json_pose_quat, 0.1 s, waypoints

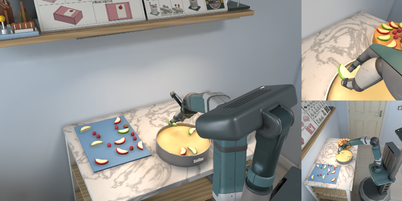R 531 -304 104, 55 27 -79, 8 -96 -28, 11, tips 15 27 125, 15 62 126, 7 44 69. Base. Camera -200 635 894, 59 -63 -50, -72 -69 1
{"arm": {"position": [0.531, -0.304, 0.104], "rotation": [0.146, -0.946, 0.005, -0.288], "gripper": 0.011, "thumb": [0.015, 0.027, 0.125], "index": [0.015, 0.062, 0.126], "middle": [0.007, 0.044, 0.069]}, "base": [0.000, 0.000, 0.000]}

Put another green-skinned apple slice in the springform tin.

{"arm": {"position": [0.519, -0.316, 0.102], "rotation": [0.147, -0.946, 0.022, -0.288], "gripper": 0.000, "thumb": [0.016, 0.032, 0.124], "index": [0.016, 0.056, 0.124], "middle": [0.007, 0.044, 0.070]}}
